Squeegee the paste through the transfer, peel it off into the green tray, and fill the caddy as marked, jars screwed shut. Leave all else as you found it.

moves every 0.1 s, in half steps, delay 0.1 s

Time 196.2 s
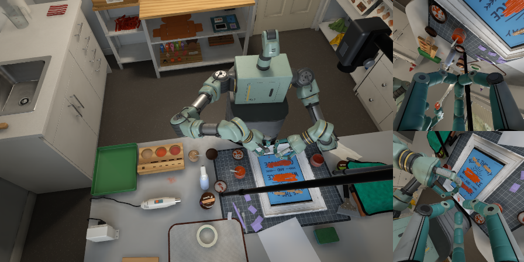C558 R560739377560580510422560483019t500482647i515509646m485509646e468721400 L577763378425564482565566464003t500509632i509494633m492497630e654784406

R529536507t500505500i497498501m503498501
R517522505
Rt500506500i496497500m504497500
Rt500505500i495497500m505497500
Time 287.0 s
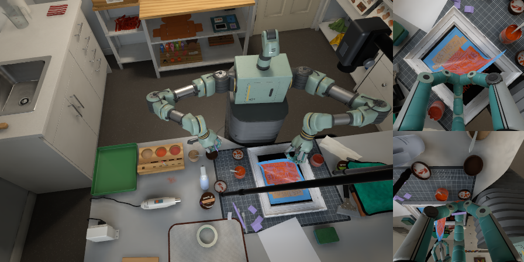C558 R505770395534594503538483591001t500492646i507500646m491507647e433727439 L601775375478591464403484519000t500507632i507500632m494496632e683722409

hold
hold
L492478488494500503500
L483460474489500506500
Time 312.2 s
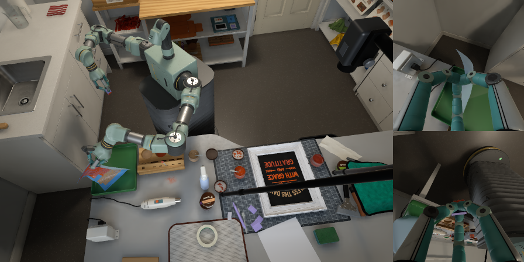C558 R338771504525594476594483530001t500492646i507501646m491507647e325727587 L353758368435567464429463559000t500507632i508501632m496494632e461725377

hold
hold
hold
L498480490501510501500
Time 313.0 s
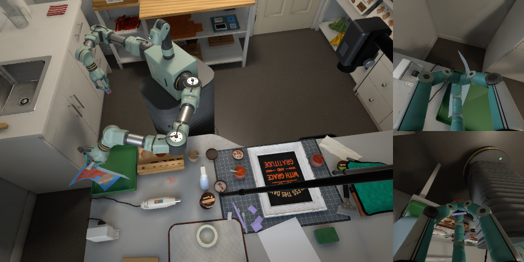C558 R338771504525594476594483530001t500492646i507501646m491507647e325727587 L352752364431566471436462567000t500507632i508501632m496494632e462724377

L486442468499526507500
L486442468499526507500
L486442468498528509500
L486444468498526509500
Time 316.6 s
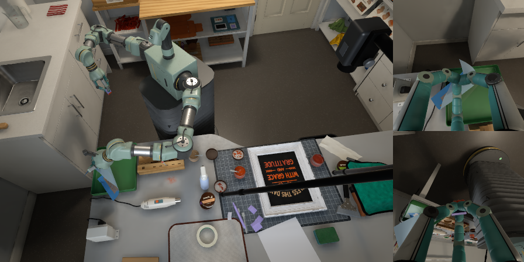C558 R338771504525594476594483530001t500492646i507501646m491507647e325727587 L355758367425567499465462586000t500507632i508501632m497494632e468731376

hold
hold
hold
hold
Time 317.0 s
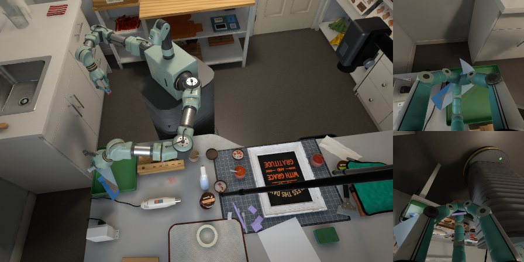C558 R338771504525594476594483530001t500492646i507501646m491507647e325727587 L355758367425567499465462586000t500507632i508501632m497494632e468731376

hold
L504496504500484497500
L505496507501468496500
L503494511500456494500
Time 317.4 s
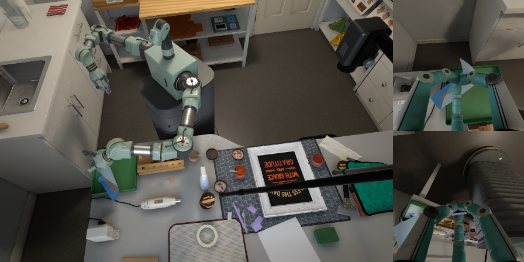C558 R338771504525594476594483530001t500492646i507501646m491507647e325727587 L355758367426567495461463584000t500507632i508501632m497494632e468731376

L502492510500454497500
L502492510500452497500
L502494510500452500500
L502494510499452501500
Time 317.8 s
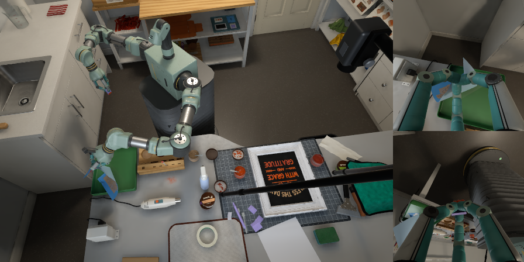C558 R338771504525594476594483530001t500492646i507501646m491507647e325727587 L355758368432569475438463569000t500507632i508501632m497494632e466727376

L502494510499454501500
L502494510497454503500
L502494510497458503500
L502496507497470503500
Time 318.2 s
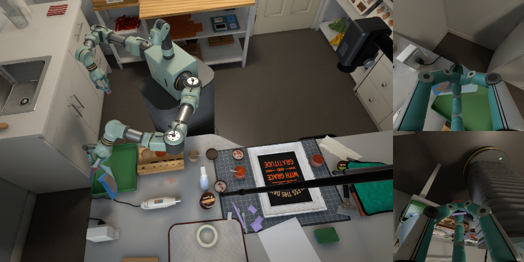C558 R338771504525594476594483530001t500492646i507501646m491507647e325727587 L356757368441568456421463549000t500507632i508501632m497494632e460723378

L503496503499484501500
L504498501
hold
hold
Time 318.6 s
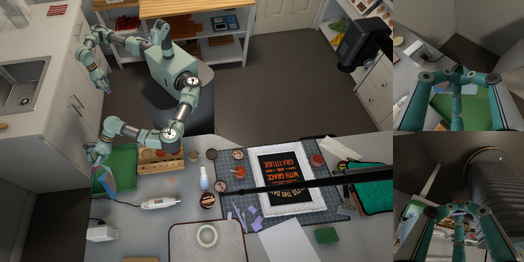C558 R338771504525594476594483530001t500492646i507501646m491507647e325727587 L356757369445567449417463541000t500507632i508501632m497494632e456721379

hold
hold
L501494501
L497478500497496503500
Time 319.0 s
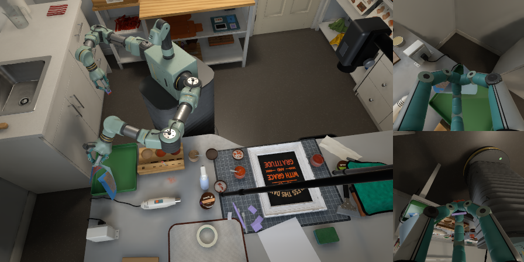C558 R338771504525594476594483530001t500492646i507501646m491507647e325727587 L356757369446567450417463541000t500507632i508501632m497494632e456721379

L492460503496492504500
L489448503495488506500
L487442505495488506500
L487442505495488506500
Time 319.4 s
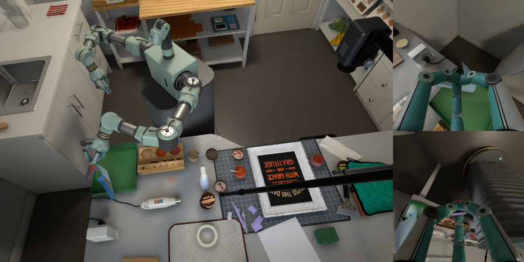C558 R338771504525594476594483530001t500492646i507501646m491507647e325727587 L354751369446564445416462538000t500507632i508501632m497494632e453718380

L487442505495490506500
L487444505493490505500e474460520
L489444503493488505500e476452524
L490446505493488505500e477448525
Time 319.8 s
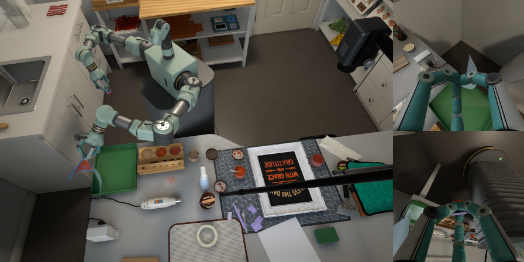C558 R338771504525594476594483530001t500492646i507501646m491507647e325727587 L351741370448561440415460533000t500507632i508501632m497494632e449712383

L492450503495490506500e478458524
L494464503
L499480501499496501500
hold
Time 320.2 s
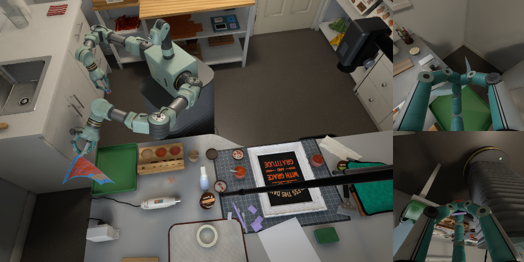C558 R338771504525594476594483530001t500492646i507501646m491507647e325727587 L349733370450557435414459530000t500507632i508501632m497494632e446703387

hold
hold
hold
hold
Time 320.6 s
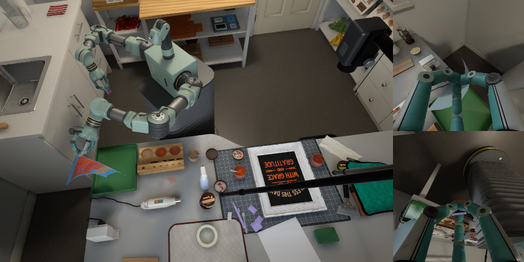C558 R338771504525594476594483530001t500492646i507501646m491507647e325727587 L349732370451557435414459529000t500507632i508501632m497494632e446703388

hold
hold
hold
L501502484
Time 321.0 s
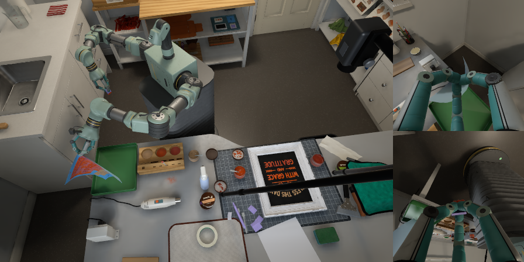C558 R338771504525594476594483530001t500492646i507501646m491507647e325727587 L349732370451557435414459529000t500507632i508501632m497494632e446703388

L497506468
L495510455
L496510453
L497510456
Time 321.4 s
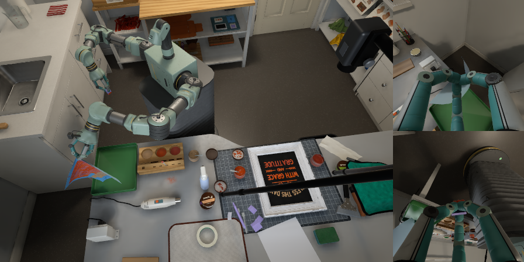C558 R338771504525594476594483530001t500492646i507501646m491507647e325727587 L348734365451558435413459529000t500507632i508501632m497494632e446705387

L500512465
L506520481503500500500
L513526501504500498500
L518534513506500497500
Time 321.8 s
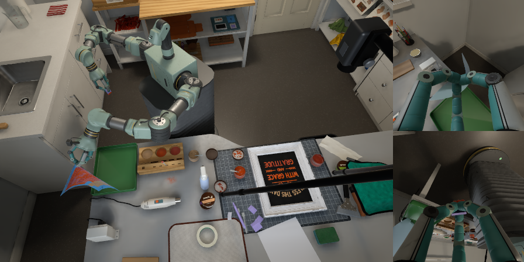C558 R338771504525594476594483530001t500492646i507501646m491507647e325727587 L348737359451558435413459529000t500507632i508501632m497494632e446708385

L518538519504500496500
L519538520504500496500
L518536522506500497500
L519536520506500497500
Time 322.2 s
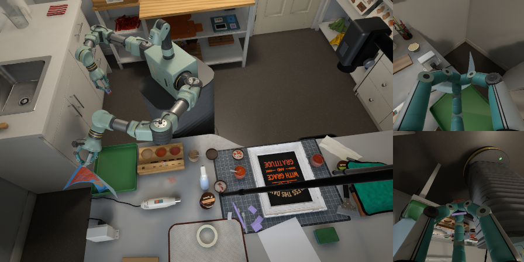C558 R338771504525594476594483530001t500492646i507501646m491507647e325727587 L351744362452561437412460528000t500507632i508501632m497494632e448710384

L519538520506500497500
L519538520506500497500
L519536520506500497500
L519534520506500497500
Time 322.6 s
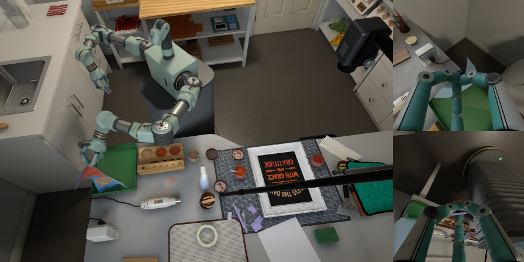C558 R338771504525594476594483530001t500492646i507501646m491507647e325727587 L354752366454564439412461526000t500507632i508501632m497494632e449713383

L518532519504500496500
L513524512
L509512508
hold
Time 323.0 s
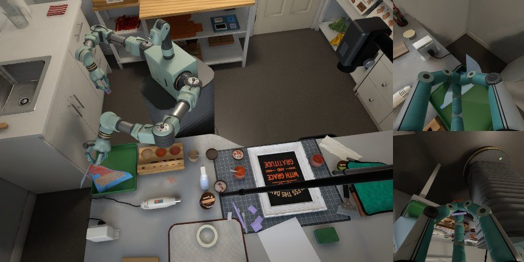C558 R338771504525594476594483530001t500492646i507501646m491507647e325727587 L356757369455566440411462525000t500507632i508501632m497494632e450715382

hold
hold
hold
hold
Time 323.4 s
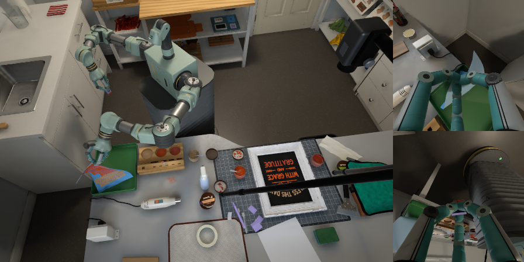C558 R338771504525594476594483530001t500492646i507501646m491507647e325727587 L357758369455566440411463525000t500507632i508501632m497494632e450715382

hold
L506494484501508499500
L511492470501516499500
L515492457501520501500
